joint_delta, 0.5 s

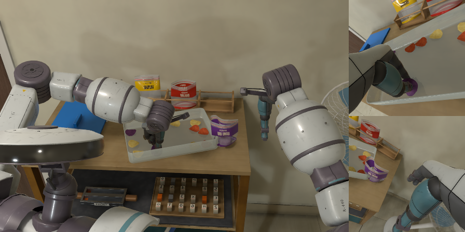R joints 116 67 -52 107 -102 86 -155, 741 -373 227, 0 0 -100, 98 20 0, 119, tips 21 -14 152, 30 130 154, 6 130 155. L joints 141 24 -107 109 75 -101 135, 714 30 28, -2 -2 -100, -62 -79 2, 0, tips 21 -46 153, 24 -69 155, 9 -54 92. Torso joints 283. Camera -256 -485 947, 75 33 -58, 38 -93 -4

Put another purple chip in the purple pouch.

Rt500500500i500500500m500500500 L515505503497512498488500t500494498i501505498m500501492
